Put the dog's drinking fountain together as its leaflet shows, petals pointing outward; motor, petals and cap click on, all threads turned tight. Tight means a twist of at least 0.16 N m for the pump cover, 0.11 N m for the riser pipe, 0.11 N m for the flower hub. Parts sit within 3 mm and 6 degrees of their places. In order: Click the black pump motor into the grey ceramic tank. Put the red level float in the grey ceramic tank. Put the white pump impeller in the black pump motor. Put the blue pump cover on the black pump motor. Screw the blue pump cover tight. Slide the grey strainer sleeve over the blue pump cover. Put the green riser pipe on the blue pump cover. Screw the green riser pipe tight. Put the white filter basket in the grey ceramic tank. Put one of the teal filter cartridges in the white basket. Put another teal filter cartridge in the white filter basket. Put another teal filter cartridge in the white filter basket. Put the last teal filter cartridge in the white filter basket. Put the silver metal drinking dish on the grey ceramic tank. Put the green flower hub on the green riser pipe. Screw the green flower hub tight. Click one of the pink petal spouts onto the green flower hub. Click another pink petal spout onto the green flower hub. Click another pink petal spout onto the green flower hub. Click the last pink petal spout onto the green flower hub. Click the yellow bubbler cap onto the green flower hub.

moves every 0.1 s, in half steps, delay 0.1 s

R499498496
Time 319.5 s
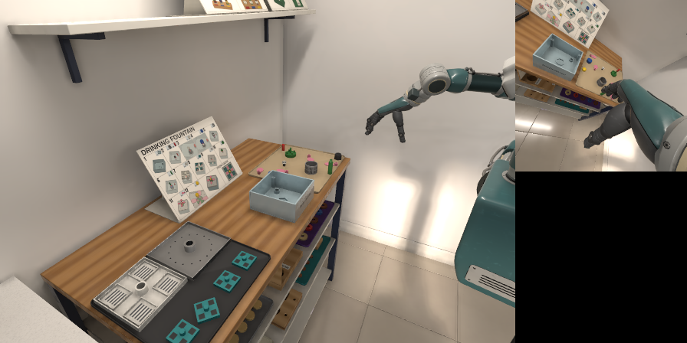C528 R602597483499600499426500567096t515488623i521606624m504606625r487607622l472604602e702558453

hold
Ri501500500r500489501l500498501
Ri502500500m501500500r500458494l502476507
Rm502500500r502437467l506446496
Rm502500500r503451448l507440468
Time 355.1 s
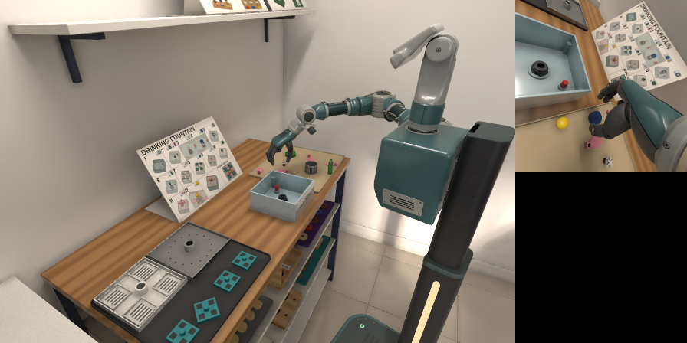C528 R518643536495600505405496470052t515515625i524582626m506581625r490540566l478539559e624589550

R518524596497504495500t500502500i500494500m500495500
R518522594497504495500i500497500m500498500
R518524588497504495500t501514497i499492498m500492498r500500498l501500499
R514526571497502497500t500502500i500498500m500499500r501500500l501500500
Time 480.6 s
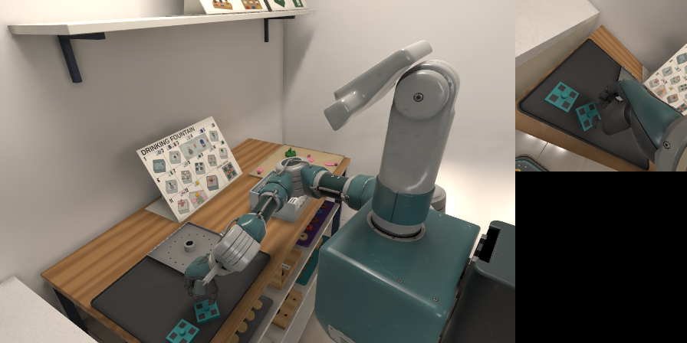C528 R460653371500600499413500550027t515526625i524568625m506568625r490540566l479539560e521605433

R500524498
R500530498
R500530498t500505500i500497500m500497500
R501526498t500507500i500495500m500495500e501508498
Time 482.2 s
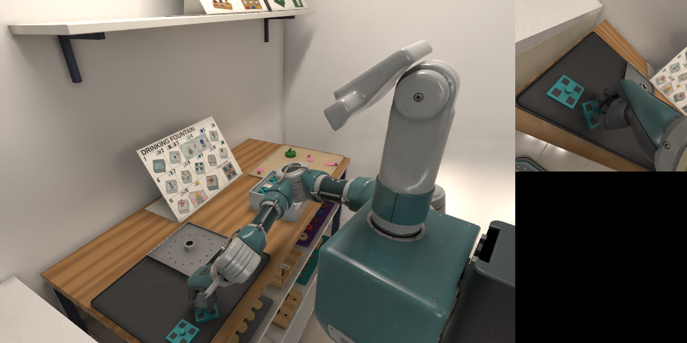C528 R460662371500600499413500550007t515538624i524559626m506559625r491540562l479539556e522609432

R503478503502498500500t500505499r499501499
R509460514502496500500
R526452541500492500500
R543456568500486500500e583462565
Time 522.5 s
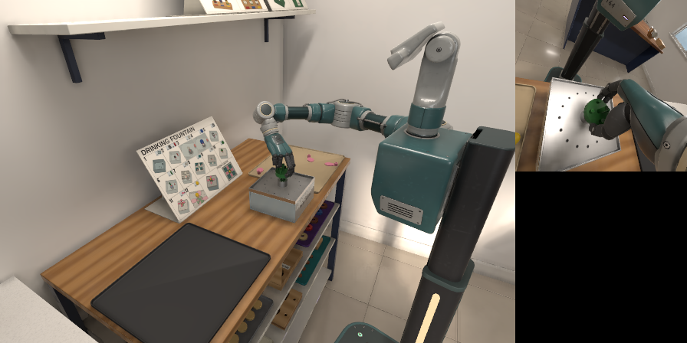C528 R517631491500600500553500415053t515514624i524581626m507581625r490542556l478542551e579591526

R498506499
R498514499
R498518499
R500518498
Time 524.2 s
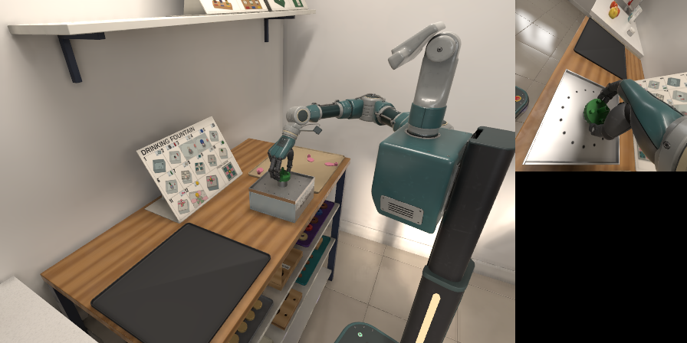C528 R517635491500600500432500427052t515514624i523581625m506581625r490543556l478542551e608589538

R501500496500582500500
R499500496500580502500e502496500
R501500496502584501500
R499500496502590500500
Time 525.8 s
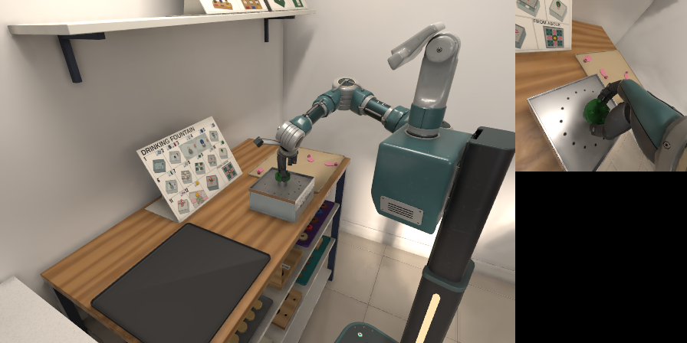C528 R517636491499600500500500600053t514514624i523581625m506581625r490543556l478542551e575570521

R500500498500506500500t500502500i500499500m500499500e497488495
Rt499500500i500501500m500501500e497490495
R499500496500494500500t500499500i500502500m500502500
R500500498500458500500t500498500i500502500m500502500e525480511
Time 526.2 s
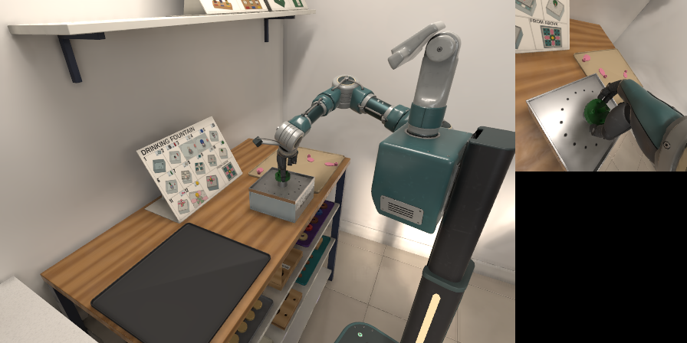C528 R517636491499600500502500600055t514513624i523583625m506582626r490543556l478542551e575568520

R501500498500418500500t500497500i500502500m500502500
R505498497500396500500t500494500i500505500m500505500r500499502l500499501
R505498497500392500500t501495500i500503500m500504500l500499502
R501500498500392500500m500502500r500498506l501498505
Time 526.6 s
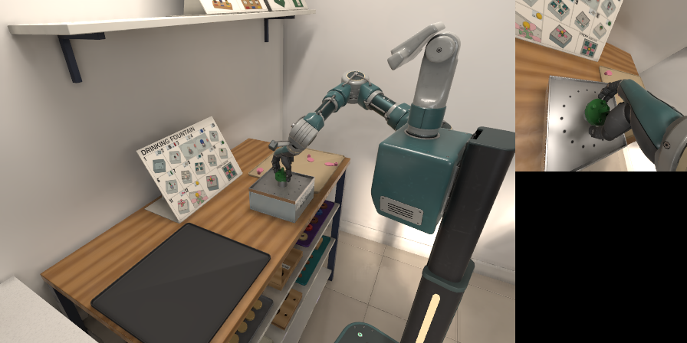C528 R517636490500600499446501584064t514508624i523587625m506587626r490542557l478542552e585565526

R501500498500392500500r500499504l501499503
R501498498500396502500l501499505e590518534
R501498498500402502500r500500502l501499504
R500498498499412502500
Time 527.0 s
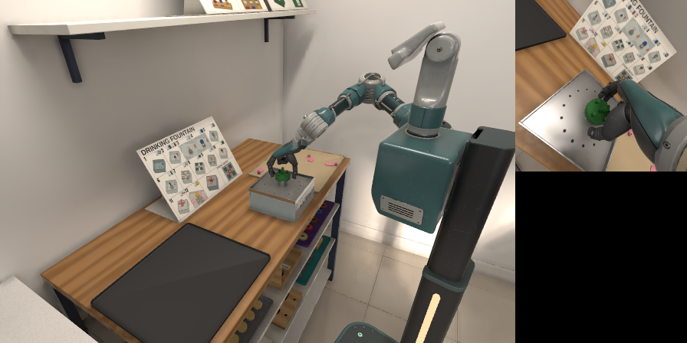C528 R517636490501600500403501523066t515506624i523587625m506588626r490541562l479540557e603568535

R498500499498422500500r500500502
R498500499498426500500r500500502l500500501
R500500498499428502500r500500502
R500498498499428502500e500564510
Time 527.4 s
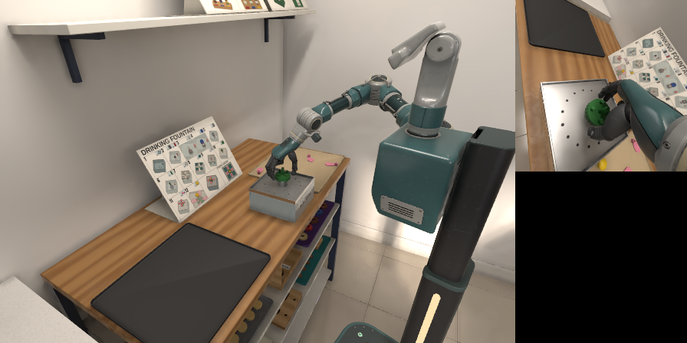C528 R517636490501600500406501466066t515506624i523587625m506588626r490540565l479539559e611571537

R500498498500428500500r500500501e488590509
R500502500500418498500e466600502
R500502498500402500500t500501500i500498500m500499500
R499500496500392500500t500505500i500494500m500493500
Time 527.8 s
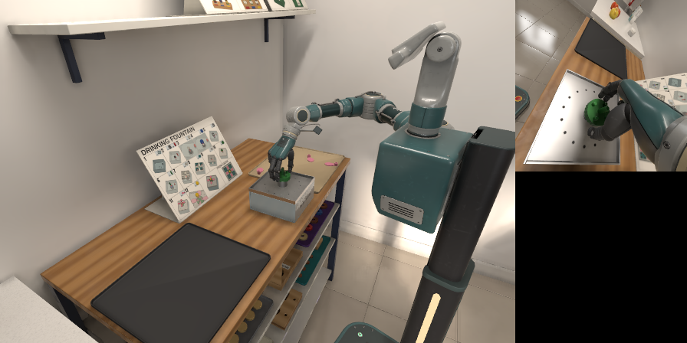C528 R517636491500600500439500421066t515506624i523587625m506588626r490540566l479539560e608587538

R499498496500392500500m500495500
R501500496500422500500t500505500i500495500m500495500
R501500496502464500500t500504500i500495500m500495500
Rt500501500i501500500m500499499
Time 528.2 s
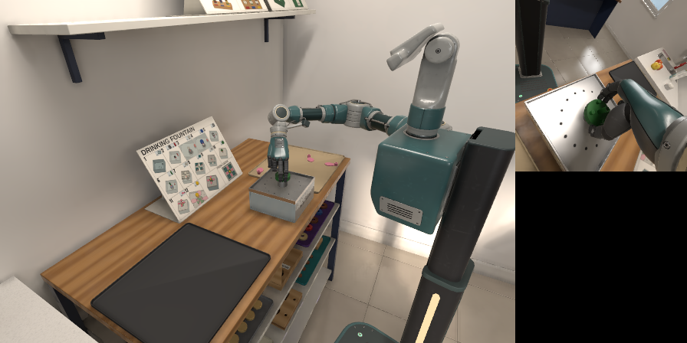C528 R517635491500600499499499400056t515511624i523581625m506581626r490540566l479539560e593594533

R502498500502502500500t500506500i500498500m500498499r500500499l500500499
R500500498502532500500t501510499i500497500m500497499r500500497l501500497e527496510
R500500498502574500500i499496500m500496499
R501500498500598500500t501510499i499494499m500494499r500500497l501500497e576482526
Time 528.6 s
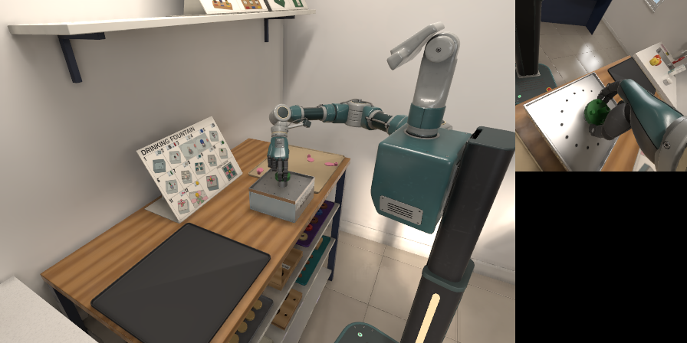C528 R517635491500600500484500401053t515512624i524580625m506581625r490540564l479539558e594593534

R503500497500602502500i499493499m500493499r500500497
R501498496500598502500l500500498e561458515
R499498496500588502500r500500497l500500498
R499498496500582502500e525456502
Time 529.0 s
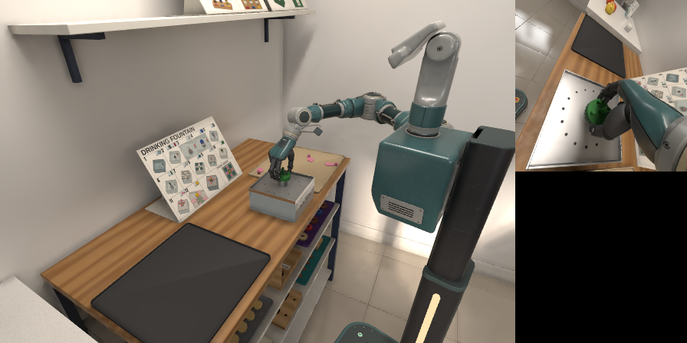C528 R517636491500600500423500436052t515513624i523580625m506580625r490540561l479539555e609587538

R501498496500580500500r500501497l500501498e512456499
R501498496500578500500e499458496
R501500496500578500500
R501500496502586500500r500501499l500501498
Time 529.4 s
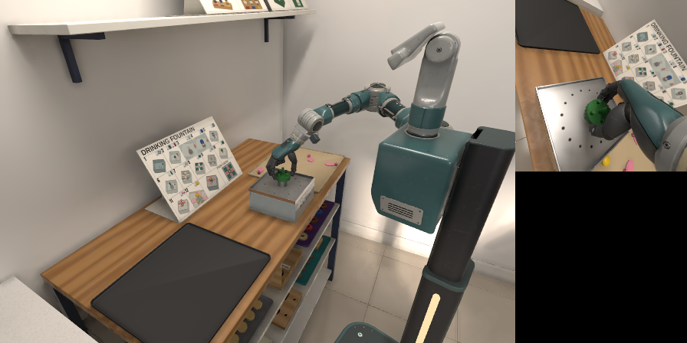C528 R517636490500600499401500488052t515513624i523580625m506580625r490541558l479540553e612578538

R501498496502594500500
R501498496502600500500
R499500496502604500500r499501499e411490471
R499500496502608500500
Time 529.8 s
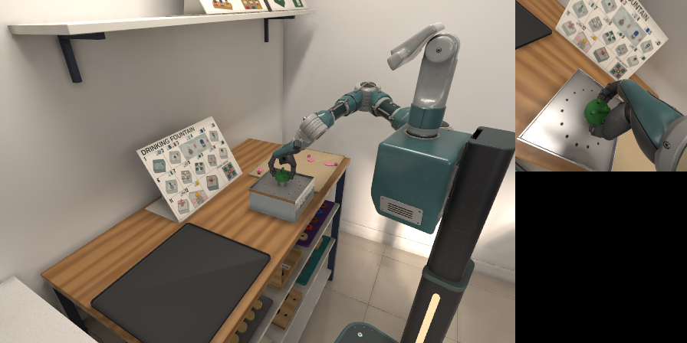C528 R517636491500600499416501554052t515513624i524580625m506580625r490542557l478541551e601577535

R499498496502608500500e400492451
R499500496501608498500e408460441
R501498496501602498500e418430431
R501496496503568497500e449444448
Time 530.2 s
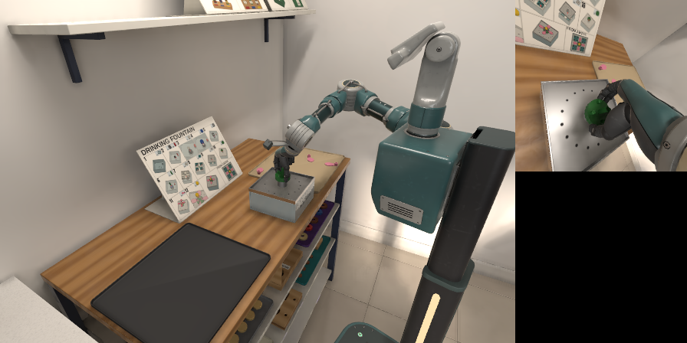C528 R517636491499600498470501595052t515513624i523579625m506580625r490542556l478541551e582572526

R501496496501528498500
hold
R501498496
R501498496502500500500t501508500i500495500m500495500
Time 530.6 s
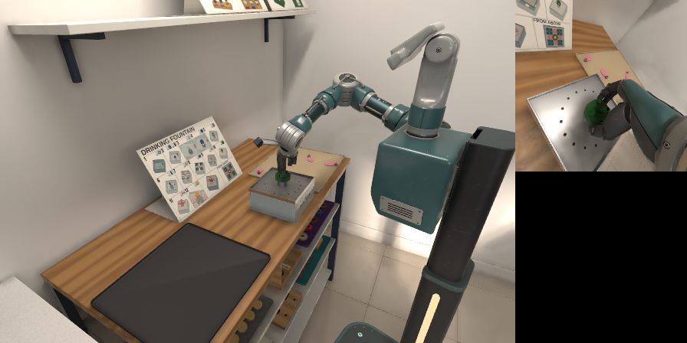C528 R517636491500600499500501600052t515512624i523580625m506580625r490542556l478541551e576565520

R501498496502504500500t500503500i500498500m500498500
R501498496500506500500t500499500i500501500m500501500
R501498496500506500500
R501498496500498500500t500498500i500501500m500502500
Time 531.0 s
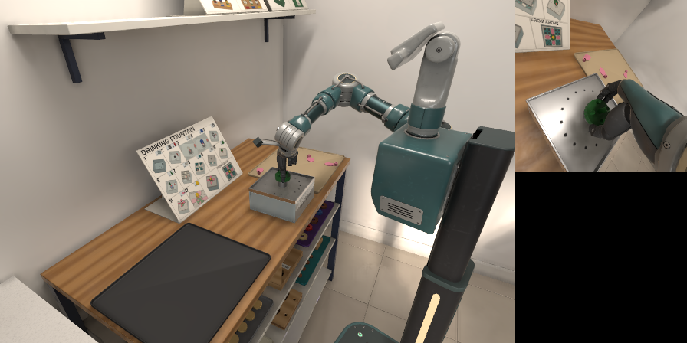C528 R517636491500600500502500600054t515512624i524581625m506581626r490542556l478541551e575566519

R499500496500460500500t500497500i500502500m500502500
R501500498500420500500t500495500i499505500m500505500r500500501l500500501e553486533
R503498497500398500500i500505500m500505499r500500503l500500503
R503498497500392500500m500503500r500499503l500499503
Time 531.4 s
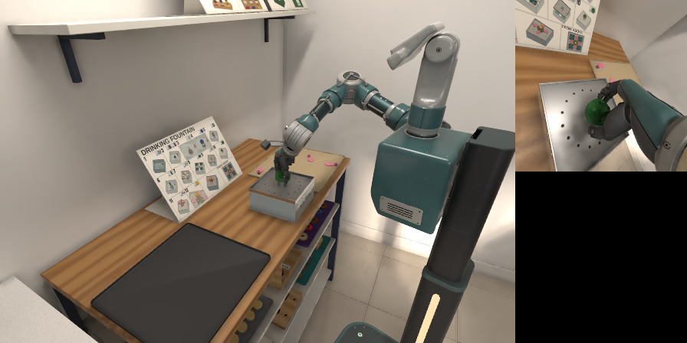C528 R517636491500600500466500594063t515508624i523585625m506586626r490542557l478541551e580564523

R501500498500390500500m500501500r500498506l501498505e595508548
R501500498500392500500r500499505l501499503
R501498498500398502500r500499505l500501503e588512533
R501498498499404502500r500500502l500500502e573504522
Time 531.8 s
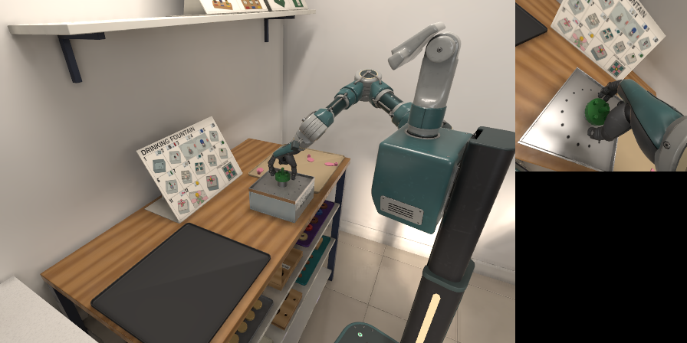C528 R517636490501600500409501542067t515506624i524587625m506588625r490541563l478540556e598565532

R500498498499412502500r500500502
R500498498499424502500e537500508
R500500498498430500500l501500501
R498498499500432500500l501500501e513532511
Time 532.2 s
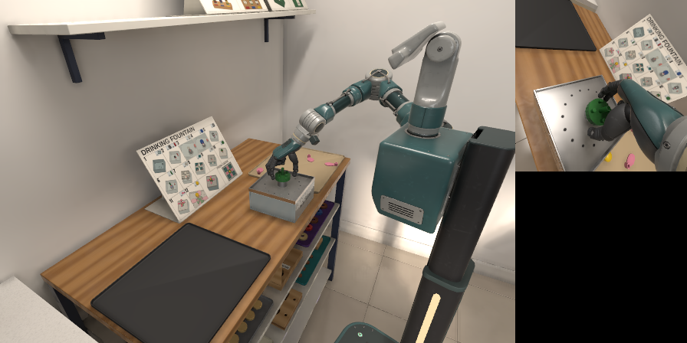C528 R518636490500600500402500482067t515506624i524587625m506588625r490540566l478540558e610565535

R498498499500432502500e506572517
R500500500500430500500e498596517
R502502500500424500500e481600508
R501502498500410500500
